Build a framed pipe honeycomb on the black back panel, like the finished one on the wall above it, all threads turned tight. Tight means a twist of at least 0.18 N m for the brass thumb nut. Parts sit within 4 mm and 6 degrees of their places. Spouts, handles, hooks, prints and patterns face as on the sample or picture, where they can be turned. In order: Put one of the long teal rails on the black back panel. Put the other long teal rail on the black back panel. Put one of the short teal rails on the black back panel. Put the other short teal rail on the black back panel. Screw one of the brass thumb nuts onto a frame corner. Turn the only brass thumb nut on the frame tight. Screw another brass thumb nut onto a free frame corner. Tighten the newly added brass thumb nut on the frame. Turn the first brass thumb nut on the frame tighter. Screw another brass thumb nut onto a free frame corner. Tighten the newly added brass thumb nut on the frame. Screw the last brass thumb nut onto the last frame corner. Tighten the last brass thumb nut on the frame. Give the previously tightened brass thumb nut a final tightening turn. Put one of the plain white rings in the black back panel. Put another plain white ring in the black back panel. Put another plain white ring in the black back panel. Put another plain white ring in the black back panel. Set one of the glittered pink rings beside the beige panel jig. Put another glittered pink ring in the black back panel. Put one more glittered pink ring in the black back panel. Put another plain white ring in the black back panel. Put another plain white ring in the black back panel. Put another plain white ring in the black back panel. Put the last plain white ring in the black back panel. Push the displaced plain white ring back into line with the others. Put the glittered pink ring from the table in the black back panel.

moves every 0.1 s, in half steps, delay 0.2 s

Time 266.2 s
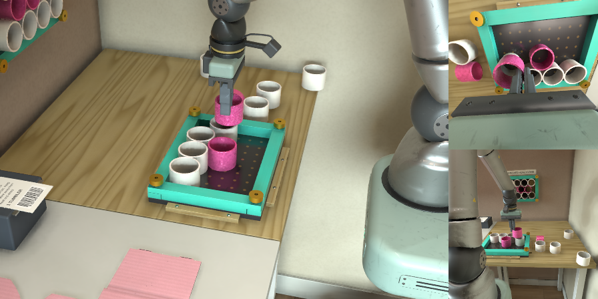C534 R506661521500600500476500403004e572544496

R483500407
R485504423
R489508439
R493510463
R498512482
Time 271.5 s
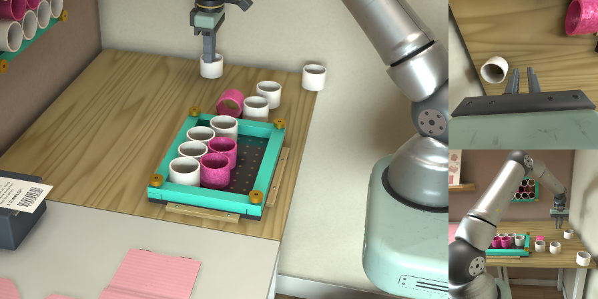C534 R499669612500600500476500403016e547577543

R499518516
R499510504
hold
R500500500
hold
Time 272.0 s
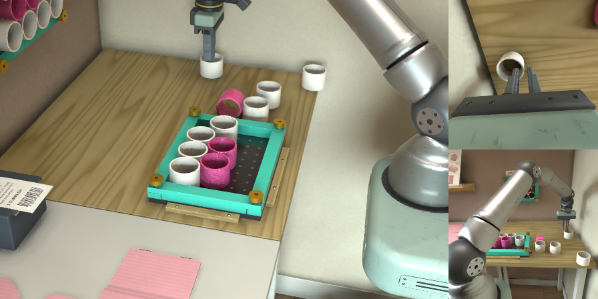C534 R498673617500600500476500403016e546582547

R500502500
R500510500
R500518500
R500524500
R501524499
R501520499
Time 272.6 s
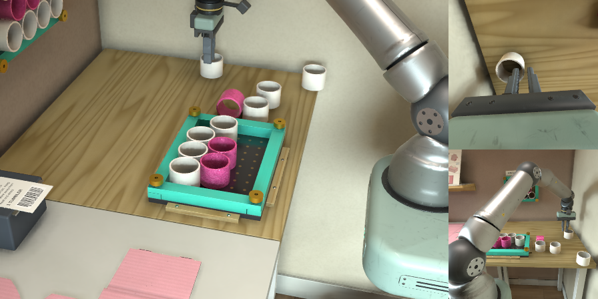C534 R498677617500600500476500403016e546583548

R500514500
hold
hold
R500500500500500500484
hold
